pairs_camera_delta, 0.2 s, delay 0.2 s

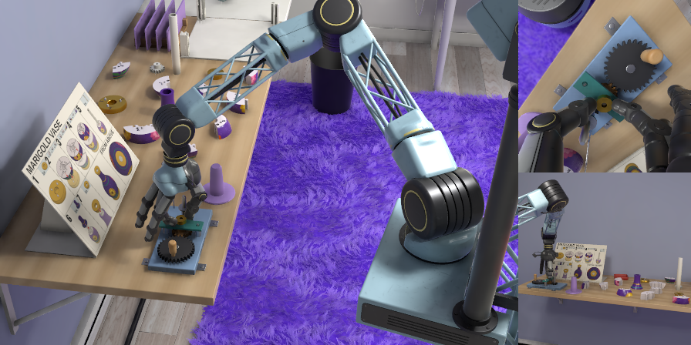R -202 111 2024, 0 80 60, -86 31 -41, 22, tips 0 -24 175, 30 102 173, 0 21 178, -30 101 173. Base. Camera 1388, 0 -80 -60

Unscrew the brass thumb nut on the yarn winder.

position x=+0 y=-1 z=+0 rotation rx=+0.0 ry=+8.6 rz=+6.5 grip=+4 thumb thumb_x=+0 thumb_y=-2 thumb_z=+0 index index_x=+0 index_y=+4 index_z=-3 middle middle_x=+0 middle_y=+2 middle_z=+0 ring ring_x=+0 ring_y=+5 ring_z=-2
